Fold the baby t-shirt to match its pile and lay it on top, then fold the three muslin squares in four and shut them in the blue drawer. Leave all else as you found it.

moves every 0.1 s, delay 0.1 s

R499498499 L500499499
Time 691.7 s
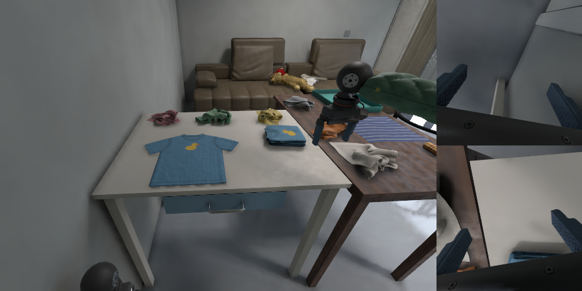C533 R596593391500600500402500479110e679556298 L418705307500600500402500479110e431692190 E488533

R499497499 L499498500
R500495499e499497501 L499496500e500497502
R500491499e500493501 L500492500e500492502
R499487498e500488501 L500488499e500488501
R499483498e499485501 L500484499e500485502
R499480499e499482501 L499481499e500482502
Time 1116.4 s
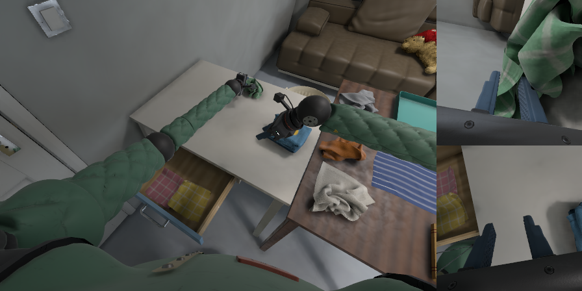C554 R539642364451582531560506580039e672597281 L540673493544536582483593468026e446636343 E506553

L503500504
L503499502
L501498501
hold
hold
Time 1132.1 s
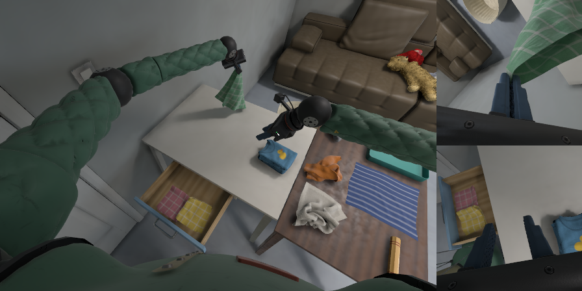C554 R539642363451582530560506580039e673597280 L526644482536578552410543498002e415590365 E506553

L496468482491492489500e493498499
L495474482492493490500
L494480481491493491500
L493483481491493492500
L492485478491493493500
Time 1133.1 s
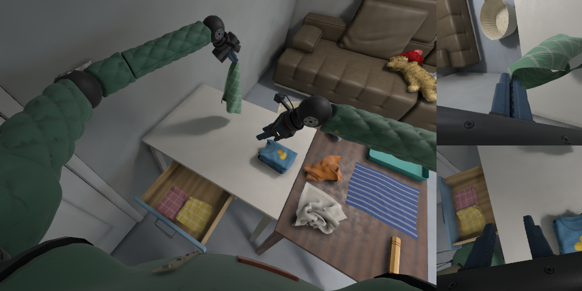C554 R539642363451582530559506580039e673597280 L519625461547580537431560458002e396590360 E506553

L486489470489492493500
L485489470489493494500e485503493
L485489470489493494500e485502493
L486490471489493495500e487503493
L487492473490493495500e489505493
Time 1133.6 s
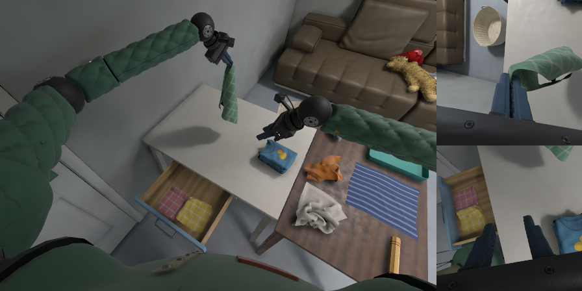C554 R539642364451582530560506580039e673597280 L512620446551581528446556438002e384591355 E506553

L488491474491494496500e489504493
L488492476492495497500e491503494
L490493479492495497500e493503495
L491495482493496497500
L493496486495497498500
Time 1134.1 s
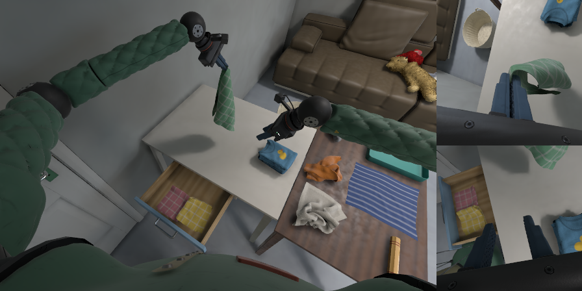C554 R539642364451582531560506580039e673597280 L507617434554581521457549424002e375592350 E506553

L494496490497498499500
L496497493498498499500
hold
L499498498
hold
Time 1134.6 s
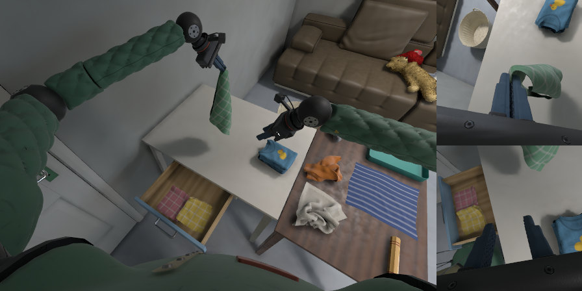C554 R539642364451582530560506580039e673597280 L505616430555581520460546421002e372593348 E506553

hold
hold
hold
hold
hold
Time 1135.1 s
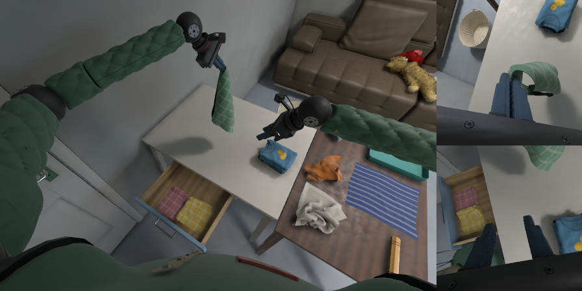C554 R539642364451582530560506580039e673597280 L505616430555581520460546421002e372593348 E506553

hold
hold
hold
hold
hold
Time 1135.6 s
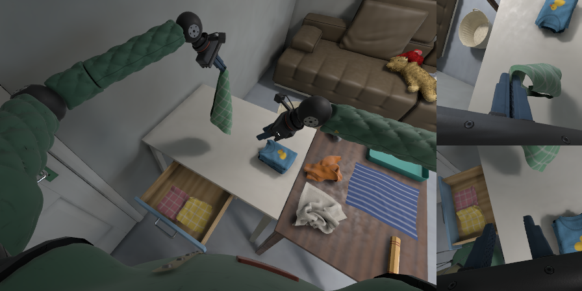C554 R539642364451582530560506580039e673597280 L505616430555581520460546421002e372593348 E506553

hold
hold
hold
hold
hold
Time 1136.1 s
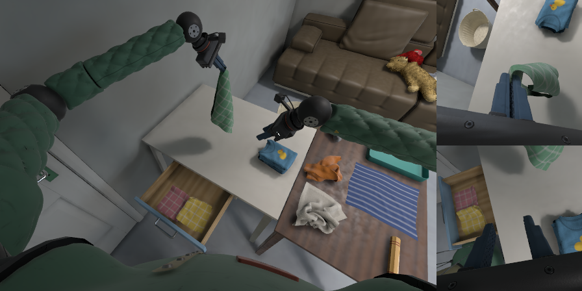C554 R539642364451582530560506580039e673597280 L505616430555581520460546421002e372593348 E506553

hold
hold
hold
hold
hold
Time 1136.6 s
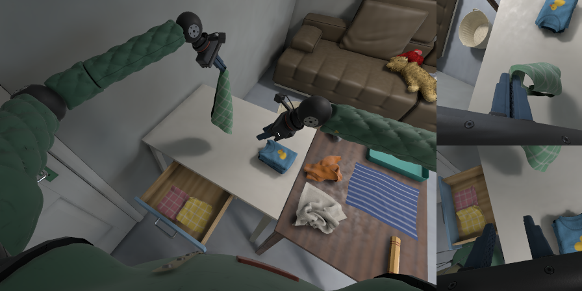C554 R539642364451582530560506580039e673597280 L505616430555581520460546421002e372593348 E506553

hold
hold
hold
hold
hold
L498499499504507502500
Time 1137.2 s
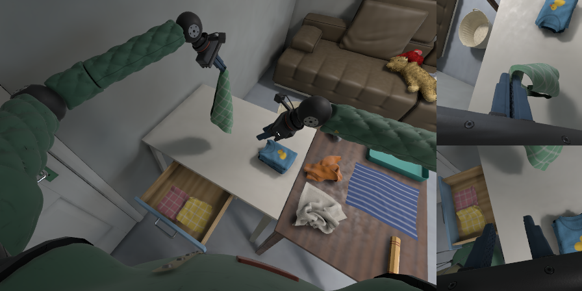C554 R539642364451582530560506580039e673597280 L505616430555581520460546421002e372593348 E506553

L498499499509514503500
L499498498513519504500
L499498498514521505500
L499498499516524506500e504495504
L499498499517525506500
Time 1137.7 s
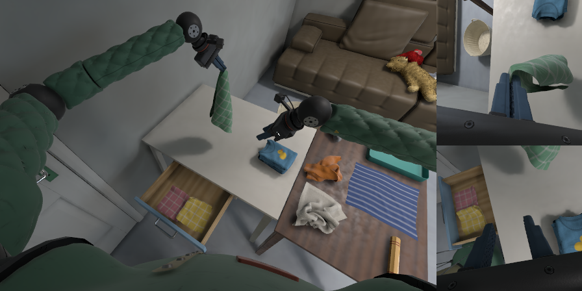C554 R539642364451582530560506580039e673597280 L505616430555582519440554442002e372592348 E506553

L499498499518527506500
L499499498519528507500
L498499499521531507500
L498498499522532507500
L498498499522533508500e504496504
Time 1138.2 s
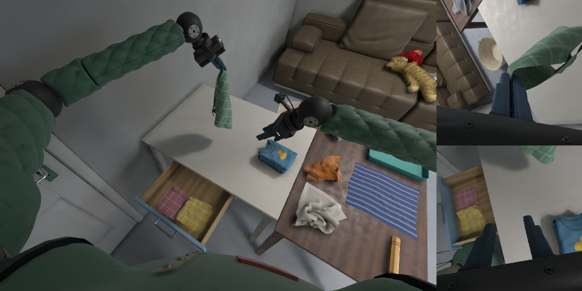C554 R539642364451582530560506580039e673597280 L505617430555581519417555506002e371590348 E506553

L499498499522533508500
L499498499523534508500
L499499498524535508500e504496504
L499498498524535508500
L499498499524535508500
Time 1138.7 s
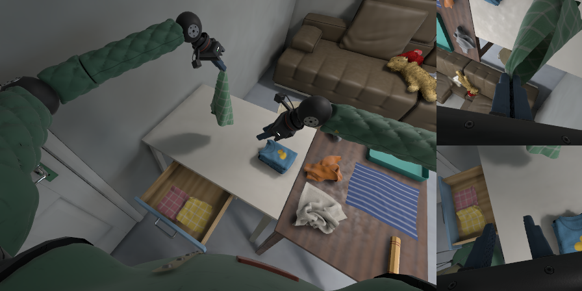C554 R539642364451582530560506580039e673597280 L505616430555581519436526573002e370586349 E506553

L499499499523534508500
L499499499524535509500
L499498498524534509500e505495504
L500498498523534508500
L499498499522533508500
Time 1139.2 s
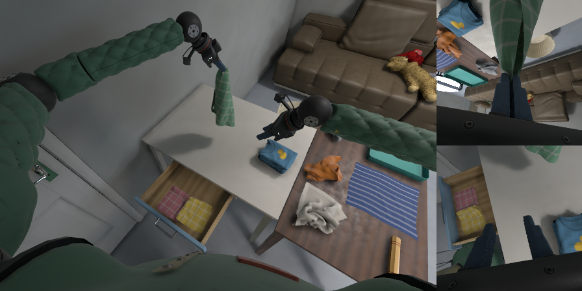C554 R539642364451582530560506580039e673597280 L505616430555581520487485598002e369584349 E506553

L499499499521532508500
L499498499521530507500
L499498498520530507500e504499503
L499498498519528506500
L499498499518526506500
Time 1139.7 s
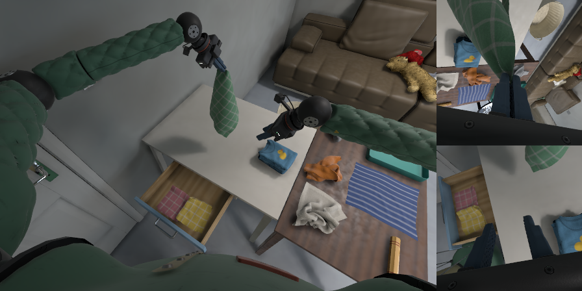C554 R539642364451582530560506580039e673597280 L505616430555581519544452576002e369583349 E506553

L499499499516524506500
L499498499515523505500e507497505
L499499498514520504500
L499499498512516504500
L499498498507510503500
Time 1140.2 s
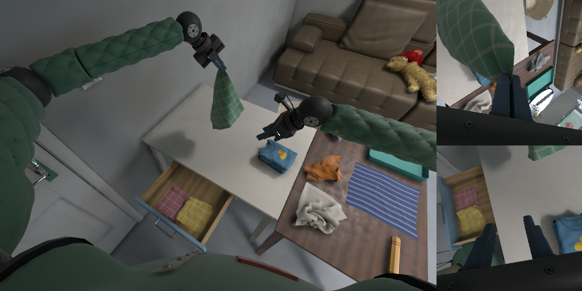C554 R539642364451582530560506580039e673597280 L505616430555581519574442534002e369581350 E506553

L499497499
hold
hold
hold
hold
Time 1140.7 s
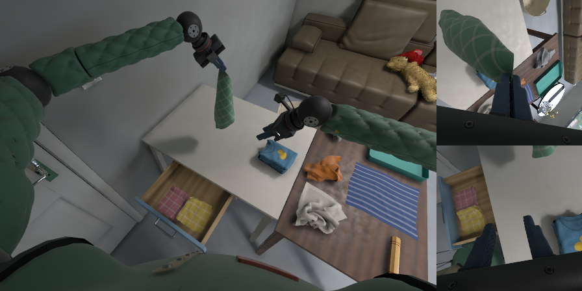C554 R539642364451582530560506580039e673597280 L505616430555581519578442524002e369580350 E506553

hold
hold
hold
hold
hold
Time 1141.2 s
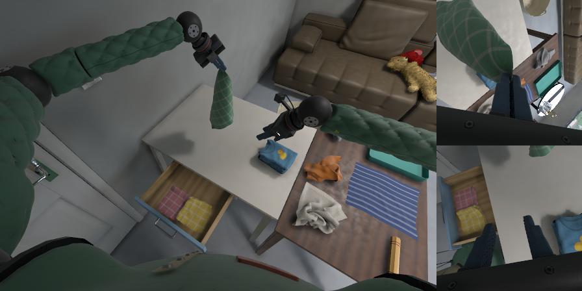C554 R539642364451582530560506580039e673597280 L505616430555581519578442524002e369581350 E506553

hold
hold
hold
hold
hold
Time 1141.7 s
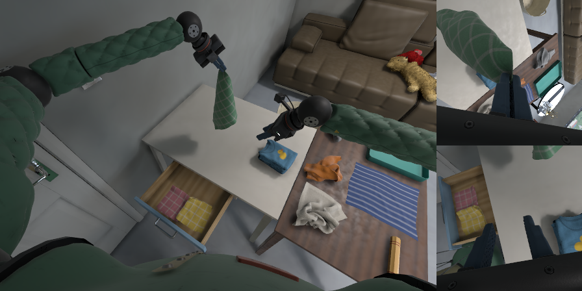C554 R539642364451582530560506580039e673597280 L505616430555581519578442524002e369581350 E506553

hold
hold
hold
hold
hold
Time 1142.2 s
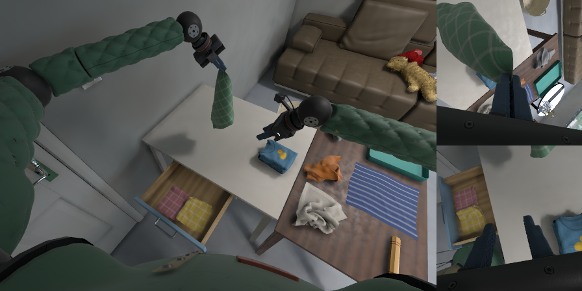C554 R539642364451582530560506580039e673597280 L505616430555581519578442524002e369581350 E506553

hold
hold
hold
hold
hold
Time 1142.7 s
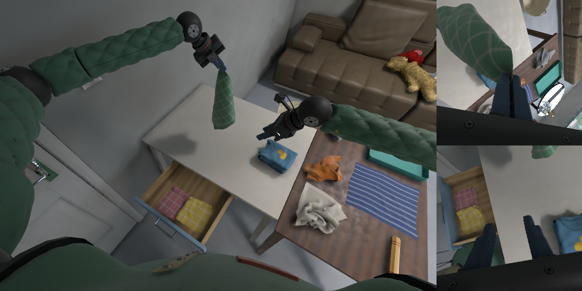C554 R539642364451582530560506580039e673597280 L505616430555581519578442524002e369581350 E506553

hold
hold
hold
hold
hold
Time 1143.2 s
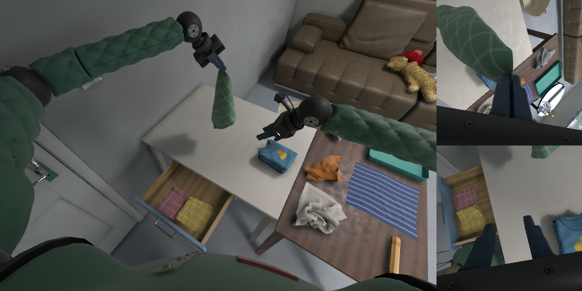C554 R539642364451582530560506580039e673597280 L505616430555581519578442524002e369581350 E506553

R500499501500499501500 L499499498501501500500
R502500503501499502503 L499499498501502500500
R504501507501497504500 L499498497502503501500
R505502510501496505500 L499498496502504502500
R507504513502495507500 L500498494503505503500
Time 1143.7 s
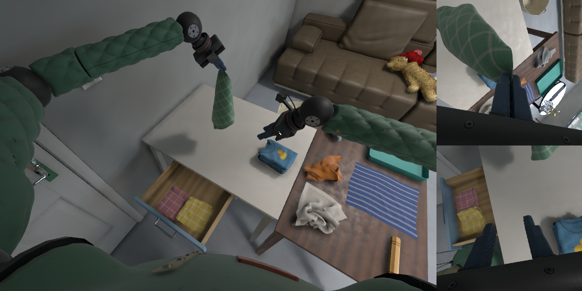C554 R540642365448580530557507582040e674597279 L505616430555581519579442521002e369581350 E506553

R508505515502494508500 L500499494504506503500
R510505517502493509500 L500498493505507504500
R510505518503493510500 L500499492505508504500
R510506519503493511500 L500499491505509505500
R510506519504493510503 L500499492505509505500
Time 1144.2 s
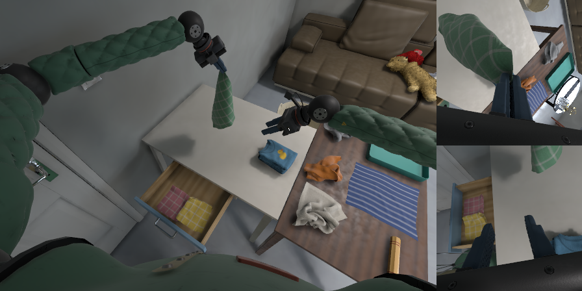C554 R546646375432568525545512589042e675598275 L505616427551584519585447505002e369579350 E506553

R510506518504494510500 L500498492506509505500
R509506517504495510500 L500498491506510505500
R508507517505495509500 L500498491506511505500
R507508517505494509500 L500498491505511505500
R506509518505494510500 L499499491505510505500
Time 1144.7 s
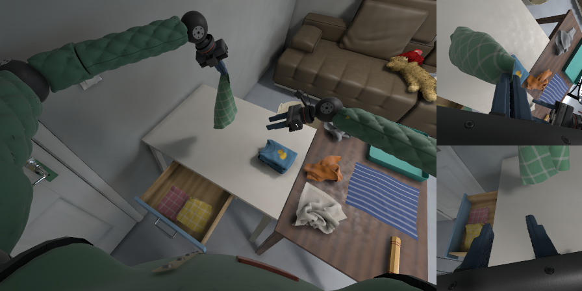C554 R551650385419555522534513593045e673604273 L506616423547586519588455486002e369577351 E506553

R506511520506494511500e480531508 L500499491505510505500
R506511520507495511500 L500499492504509505500
R507512521507495512500 L500498492504509504500e507495505
R506512520507495512500 L500498493504508504500
R504510518507496510500 L499498494504507503500
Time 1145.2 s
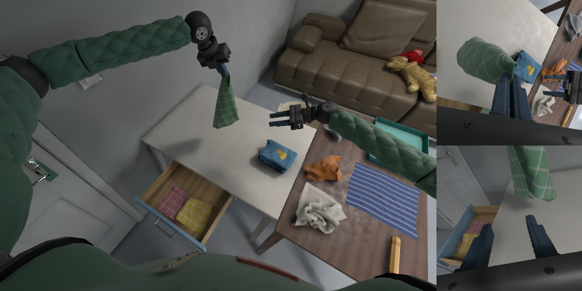C554 R556657396407533517520508598045e662623275 L506616419542589518587465466002e370573352 E506553

R504509516506497509500 L499498494503506503500
R503507513505498507500 L499498495502505502500
R502505510504498505500 L499498496501504502500
R501502506503499503500 L499499497501502501500
R499500502501500502500
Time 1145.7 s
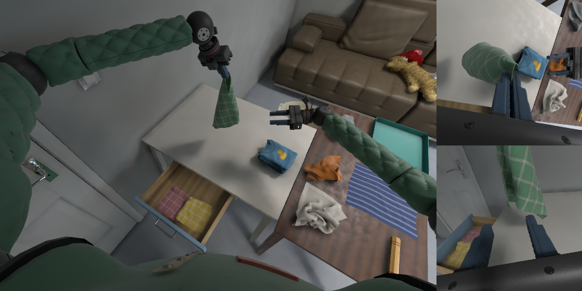C554 R558661404403518514515501599045e654632277 L507616417540590518585471456002e370572352 E506553

L499498498
R499499499
hold
hold
hold
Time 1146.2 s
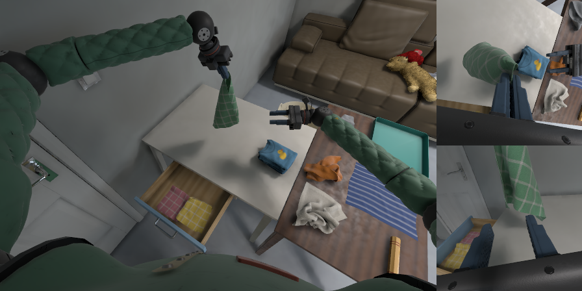C554 R558662405402517514515501599045e653633278 L507616417540590518585471456002e370572352 E506553

hold
hold
hold
hold
hold
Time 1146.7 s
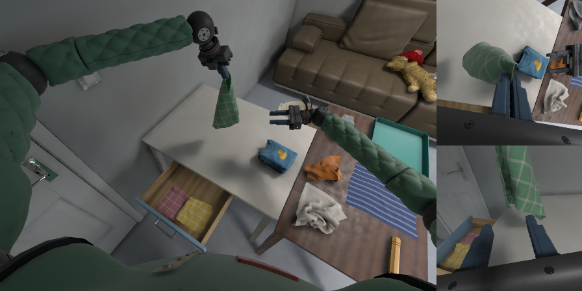C554 R558662405402517514515501599045e653633277 L507616417540590518585471456002e370572352 E506553

hold
R495500499
R490502500500500501500
R483504500501499502500
R477507500501499503497
R472509500501499504500
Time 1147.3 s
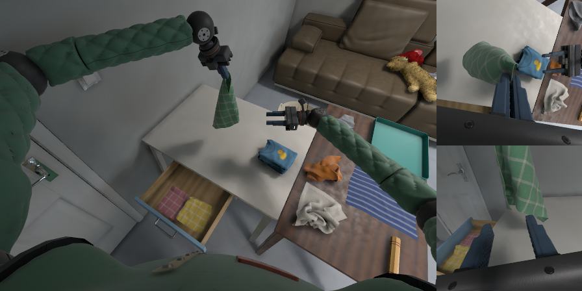C554 R552664405402514514514500599044e649636279 L507616417540590518585471456002e370572352 E506553

R469510501500499504497
R467510501500499504500
R467510501501499504500
R471509500501499504500
R475508500501499504500
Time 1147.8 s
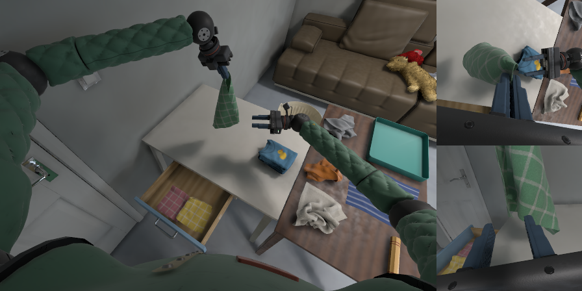C554 R537670406401507512512500599041e640643282 L507616417540590518585471456002e370572352 E506553

R482506500
R488503499500500502500
R495501499
hold
hold
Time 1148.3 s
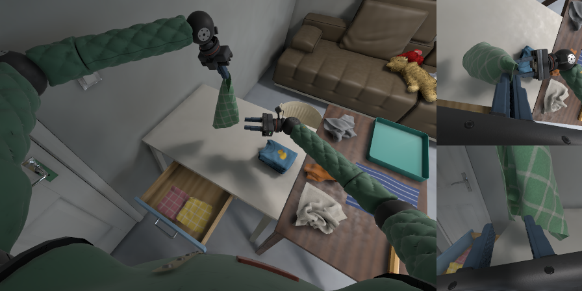C554 R531673406401503511511500599041e633648284 L507616417540590518585471456002e370572352 E506553

R500498499
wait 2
R500498499
hold
R501498499
hold
R500498499
hold
R498498499500500498497
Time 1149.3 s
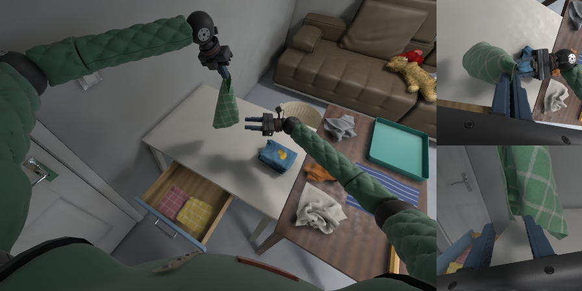C554 R531672406401503511511500599041e633648284 L507616417540590518585471456002e370572352 E506553

R497499499500500496500e500494511
R494498499500500494495e502490513
R491499499499500492500
R489498499499500491500
R488499499499500492500
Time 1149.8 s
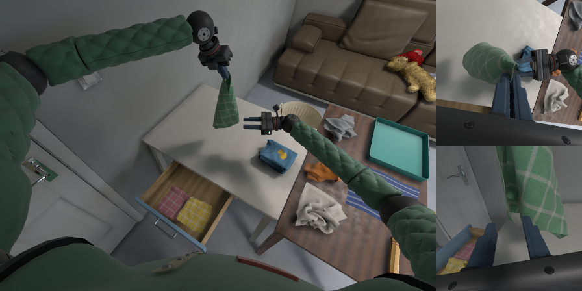C554 R528672407401513511511500599035e636643287 L507616417540590518585471456002e370572352 E506553

R488499499
R488499500500500498500
R487501499500500499497
R486500500
R487501500
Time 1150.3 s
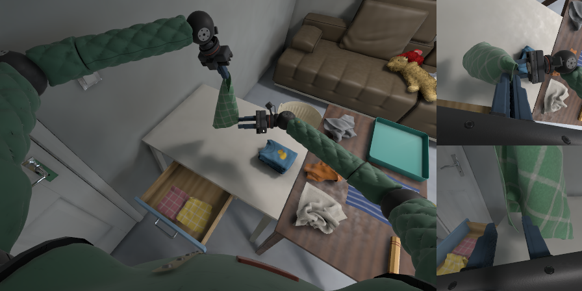C554 R522673407402519511511500599032e635642290 L507616417540590518585471456002e370572352 E506553

R488501501
R490501500
R493500500
R496500499
R498499499
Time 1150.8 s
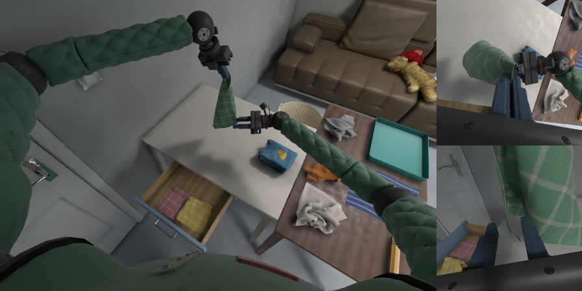C554 R517674407402519511511500599032e632643292 L507616417540590518585471456002e371572352 E506553

hold
hold
hold
hold
hold
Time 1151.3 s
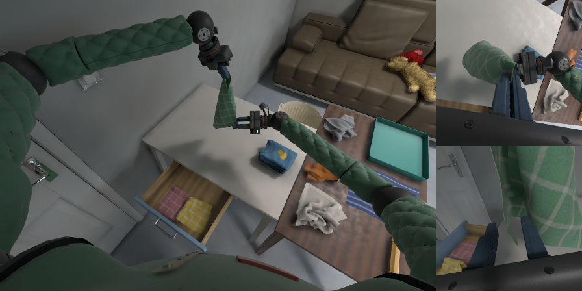C554 R516674408402519511511500599032e632643292 L507616417540590518585471456002e371572352 E506553

hold
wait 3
R500498499500500500490
hold
hold
hold
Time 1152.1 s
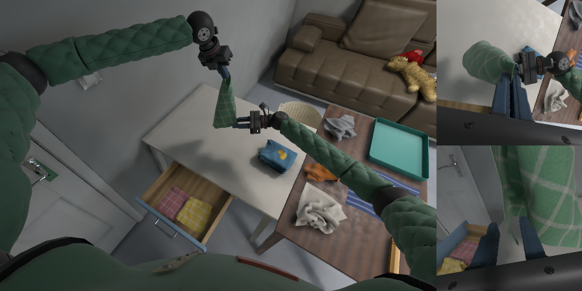C554 R516674408402519511511501599022e632643292 L507616417540590518585471456002e371572352 E506553

R500499498500500500491
hold
R500498499500500500487
hold
hold
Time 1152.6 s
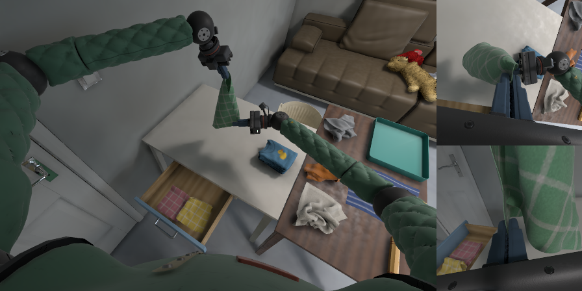C554 R516674408402519511511501599002e632643292 L507616417540590518585471456002e371572352 E506553

hold
hold
hold
hold
hold
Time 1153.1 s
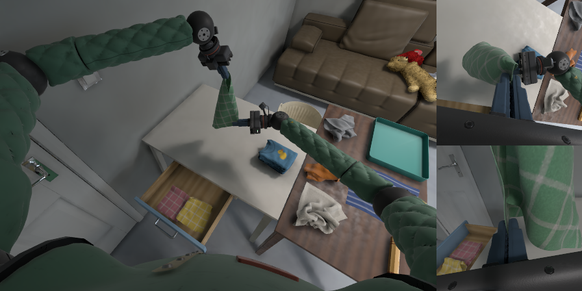C554 R516674408402519511511501599002e632643292 L507616417540590518585471456002e371572352 E506553

hold
hold
hold
hold
hold
hold
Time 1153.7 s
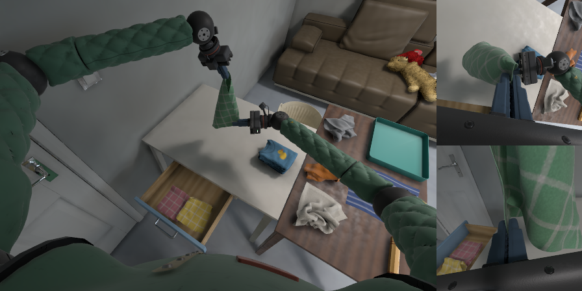C554 R516674408402519511511501599002e632643292 L507616417540590518585471456002e371572352 E506553

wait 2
Le507510502
Le509521501
Le510531499
Le511534498
Le513533498
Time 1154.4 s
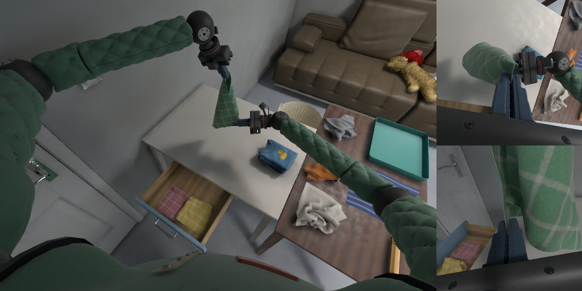C554 R516674408402519511511501599002e632643292 L507616417540590518585471456002e372579351 E506553

Le514533498
Le515532498
Le516533497
Le516530497
hold
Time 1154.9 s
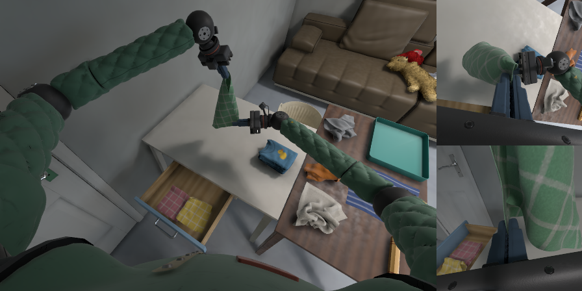C554 R516674408402519511511501599002e632643292 L507616417540590518585471456002e376595349 E506553

hold
hold
hold
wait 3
R500499497500500498500 L497499499499499499500
R500499496499500497500 L495500499498498499500
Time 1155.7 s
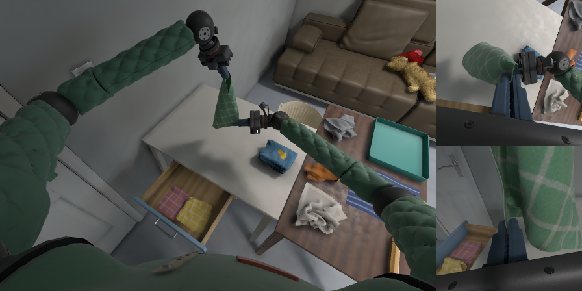C554 R516674408402519511511501599002e632643292 L507616417540590518585471456002e378599348 E506553

R500498495499501497500 L493501499498497499500
R501498495499501496500 L493501499498496498500
R501498494498501495500 L492501499497495497500
R501498494498501495500 L492502499497495497500
R501498494498501495500 L491503499496495498500
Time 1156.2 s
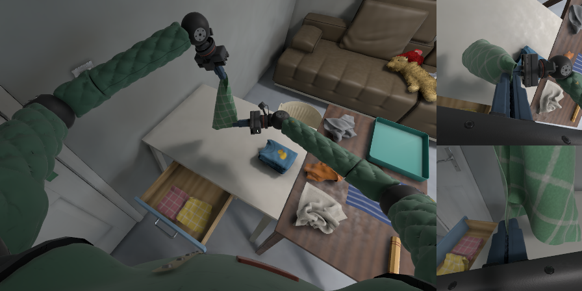C554 R516674406404525512513502599002e636639293 L503617417542589517587467463002e375600346 E506553

R501497494498501494500 L490503499496495498500
R500498494498501494500 L489502500496494497500
R500498492497501494500 L489503500496494497500
R500497492497501493500 L489504499495493497500
R501496492498501493500 L489504499495493497500
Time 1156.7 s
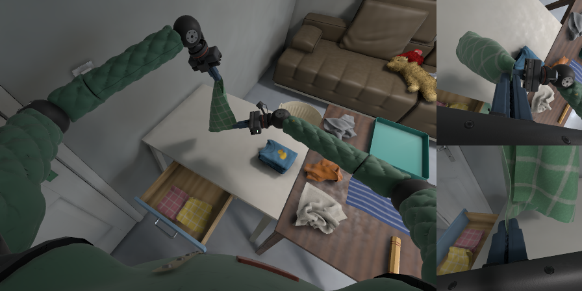C554 R517673402408537512515505599002e643631295 L498620418545588515588460476002e370603342 E506553

R500496492498501492500 L488505499495493497500
R501496492497502492500 L487505500495493497500
R501496492497502492500 L487506499494493497500
R500496491497502492500 L487507499494492496500
R500496492497502492500e503480515 L487506499494492496500
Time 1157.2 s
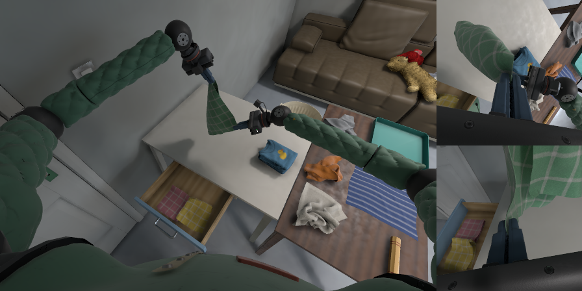C554 R517672399414550513519508598002e648621299 L491623418548587511588453492002e366606337 E506553

R500495492497502492500 L487506499494492497500
R499495492497502492500 L488507499493492497500
R499495491497502491500 L488508499493492497500
R500494491498503491500 L487507498493492497500
R500494492498503491500 L487507498493492497500
